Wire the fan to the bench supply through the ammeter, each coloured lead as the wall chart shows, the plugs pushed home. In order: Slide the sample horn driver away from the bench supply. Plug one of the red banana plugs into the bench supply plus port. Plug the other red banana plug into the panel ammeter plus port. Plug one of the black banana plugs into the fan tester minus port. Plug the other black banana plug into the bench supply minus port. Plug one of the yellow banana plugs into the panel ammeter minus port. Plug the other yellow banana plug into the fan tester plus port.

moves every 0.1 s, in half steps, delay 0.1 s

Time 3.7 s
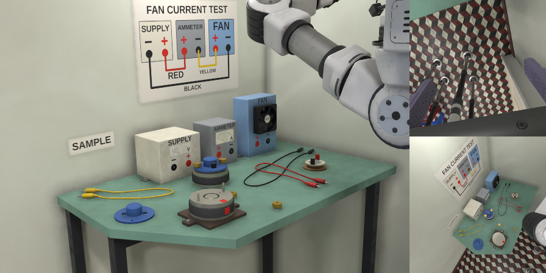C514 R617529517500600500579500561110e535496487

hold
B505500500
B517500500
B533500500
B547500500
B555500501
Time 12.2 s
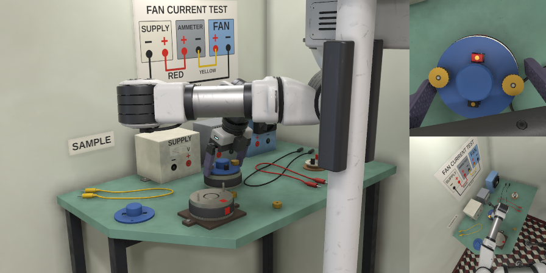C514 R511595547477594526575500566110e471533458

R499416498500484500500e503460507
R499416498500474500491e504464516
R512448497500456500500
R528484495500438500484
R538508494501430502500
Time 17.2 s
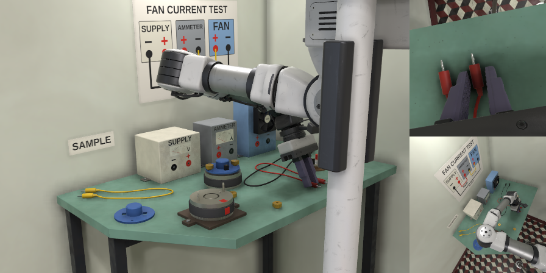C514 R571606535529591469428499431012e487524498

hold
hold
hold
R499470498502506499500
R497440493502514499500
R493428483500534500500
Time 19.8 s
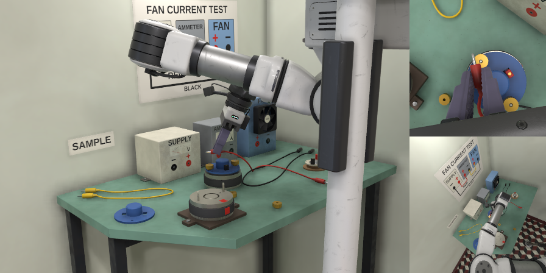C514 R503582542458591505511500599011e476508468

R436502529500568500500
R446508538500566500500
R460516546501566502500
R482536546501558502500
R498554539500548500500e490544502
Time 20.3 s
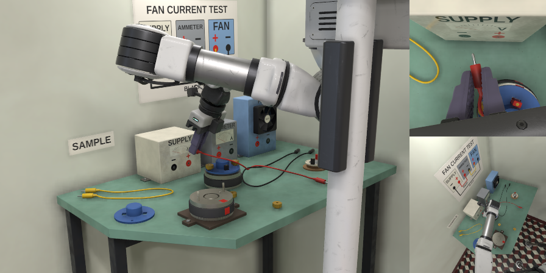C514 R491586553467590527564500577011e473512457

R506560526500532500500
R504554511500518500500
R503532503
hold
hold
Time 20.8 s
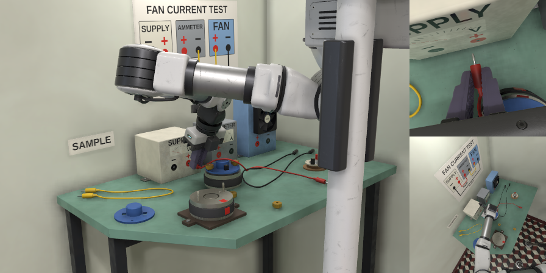C514 R492597556472591532576500565011e472519458

hold
R502502510
R504504520
R500504522
R495502515
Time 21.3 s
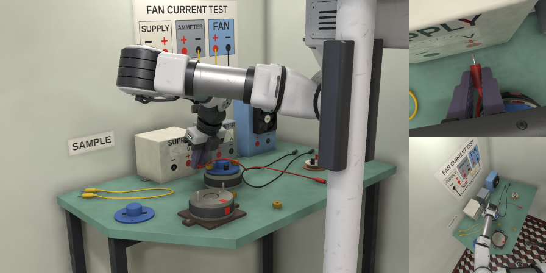C514 R493597559472591532576500565011e472520461

R491500510
R491500510502500499500
R488500513
R484500515503500501500
R481502518503500503500
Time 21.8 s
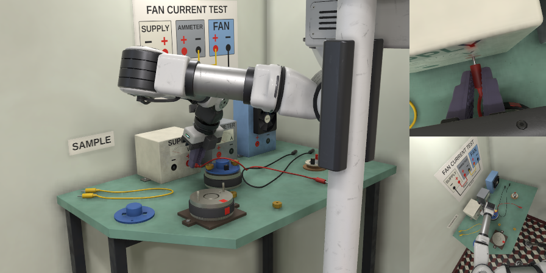C514 R490597562473591532576499565011e473520462

R481502518
R481502518
hold
hold
R494500507
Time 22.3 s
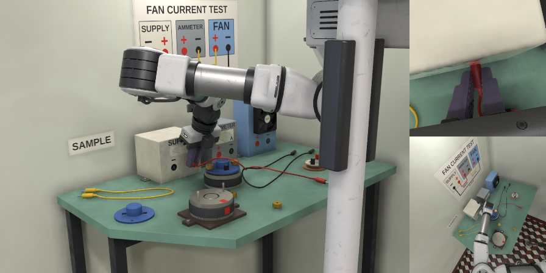C514 R489597563473591532576500565011e473520463

R496500501501500502519
R498500501
hold
hold
hold
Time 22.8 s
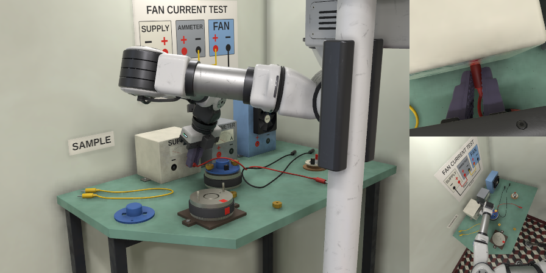C514 R489597563472591532576500565024e473520463

R500500500500500500500
R504494499
R513472495500494500500
R526448490500484500500
R535446497500464500500
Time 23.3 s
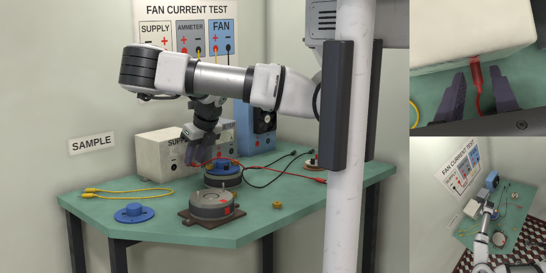C514 R492592562471591531572500569030e473517463

R542458507500444500500
R546470514500432500500
R554478511499430498500
R558486505499432498500
R560490500500432500500
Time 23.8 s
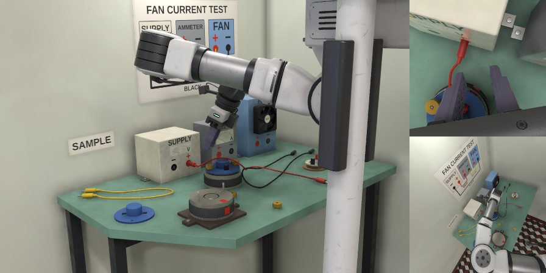C514 R505584564459591510523499597030e480513483

R562494495500432500500
R564494492500432500500
R565496490500432500500e539500560
R565498490500430500500e540488553
R567500489500430500500e538492547
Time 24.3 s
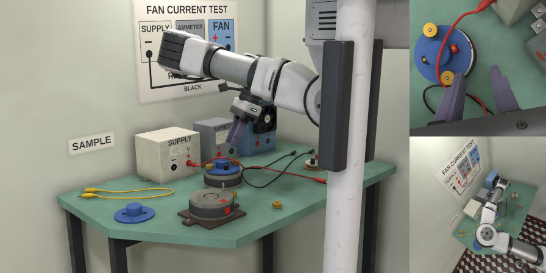C514 R522582562461591484462499592030e491512500

R568500486499432498500e533498541
R568502486499432498500e535486536
R568500488500432500500e531486529
R568500488500432500500e522498524
R570502487499432498500e513508516
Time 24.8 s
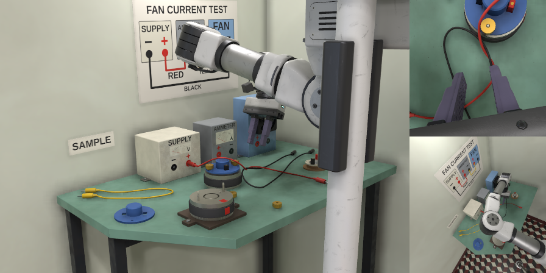C514 R540582558478591464415500552030e499510509

R570506486499430498500
R570506486500430500500
R570506486500432500500
R569510484502432499500e489516494
R565516481502432499500e482520488
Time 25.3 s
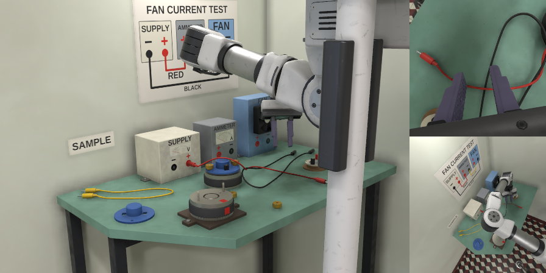C514 R559584554503591458400500492030e499513510

R560520477499432498500e481512484
R554526472499430498500e475504475
R548532468499432498500
R540536471499446498500
R532534477502460499500
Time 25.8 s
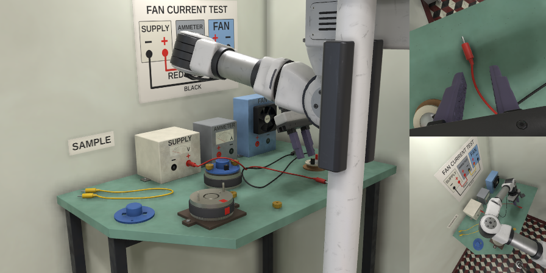C514 R572592547526591467421500438030e494515505

R518522486502478499500
hold
hold
R510520494500504500496
R520538486500506500494
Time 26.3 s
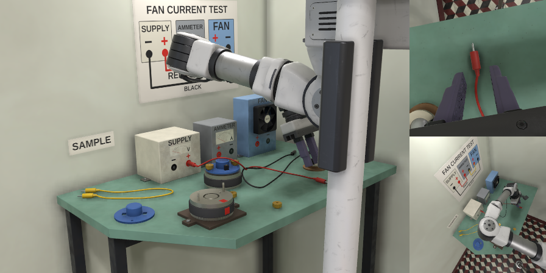C514 R575596544529591470427501431030e493516504

R521546483
R516542487500504500500
R510534492
R507524495
R502514499
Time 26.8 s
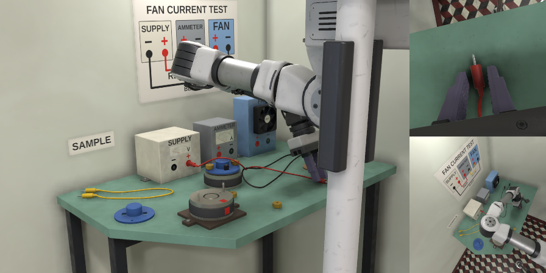C514 R579606541528591469425500433024e495521508

hold
R500506500500500500475
hold
hold
hold
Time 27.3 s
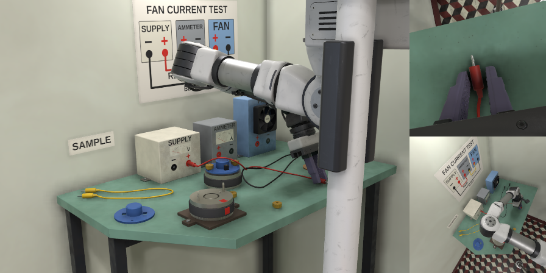C514 R578606541528591468425500433012e495521508

hold
hold
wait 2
R497474503499506498500
R490444506500514500500
R477438507500536500500
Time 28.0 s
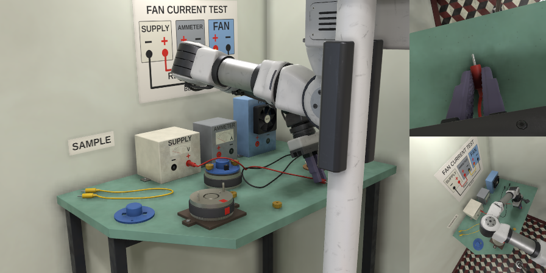C514 R578602542527591467423500436011e495518507

R467454509500558500500
R460468513500568500500
R455474516500568500500
R450478515501568502500
R449484518501568502500
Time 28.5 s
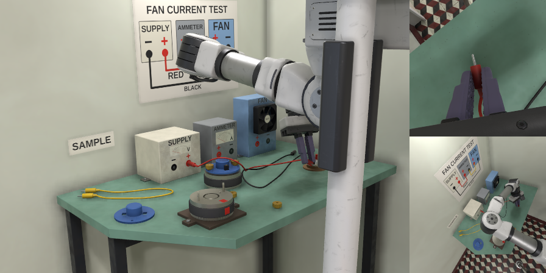C514 R568591545508591459401501483011e499515510

R448490520499570503500
R448494520498570501500
R447496523500568500500
R447496523501568502500
R447496523501570502500
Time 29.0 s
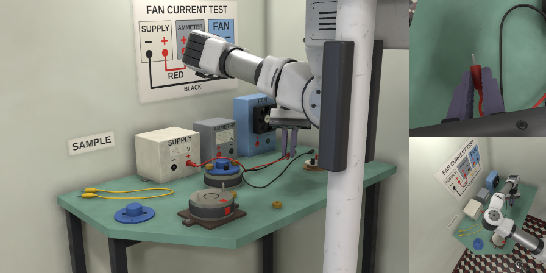C514 R555589551482591462410501545011e501514512

R447498525500570500500
R448500527500568500500
R450500526500568500500
R452500525500570500500
R451500528502570499500
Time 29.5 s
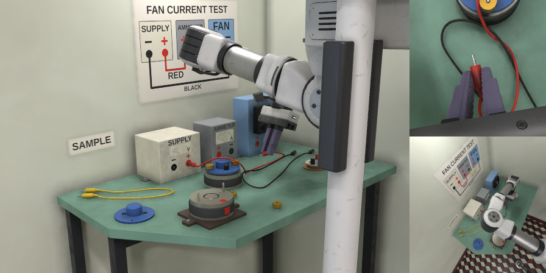C514 R541589557463591480454500589011e498511508

R453500527502568499500
R453502527500568500500
R455504528501568502500
R455504528501568502500
R457506528500570500500
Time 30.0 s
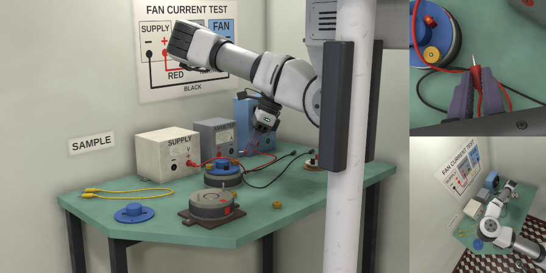C514 R529590565458591507515500599011e491508499

R458508525500570500500
R461514526500568500500e462514446
R463520525500566500500e465518449
R469530525500550500500
R474534521500530500500
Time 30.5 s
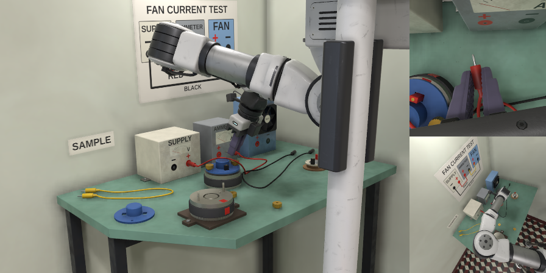C514 R518593572470591529569500572011e483511487

R484524515502514499500
hold
hold
hold
hold
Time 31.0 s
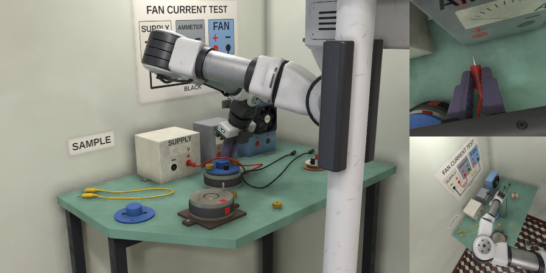C514 R515597575473591532576499565011e482513486

hold
R502500516498500501500
R502500532
R499502530
R494500517
R491498510
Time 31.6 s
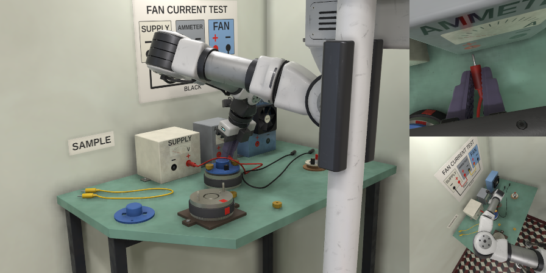C514 R515598580473591531576500565011e484514490

R489498511
R488502513503500501500
R486502514
R481502518503500503500
R481504518
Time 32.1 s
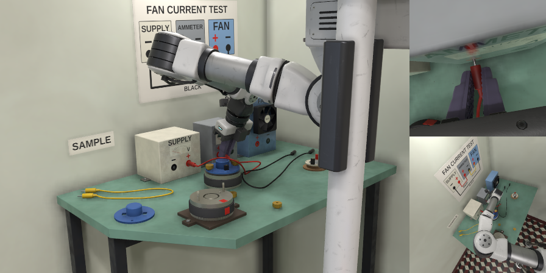C514 R513597582473591532576500565011e484515491

R483504517
hold
hold
R494502507501500502500
R498500501500500500519
hold
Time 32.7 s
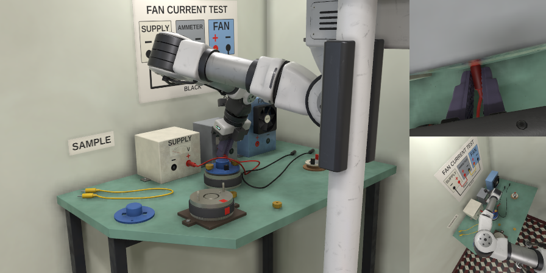C514 R512597583472591532576500565011e484515491

R498500501500500500500
hold
hold
hold
R504496499
